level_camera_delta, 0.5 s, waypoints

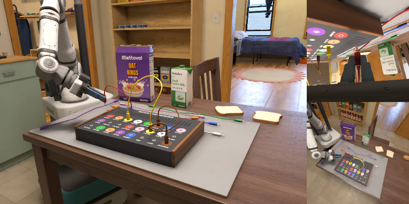R -209 263 910, 80 57 18, -18 -7 98, 10. Base. Camera 392, -1 30 95, 100 3 0

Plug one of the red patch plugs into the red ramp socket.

R520524472493498497490 B499500500
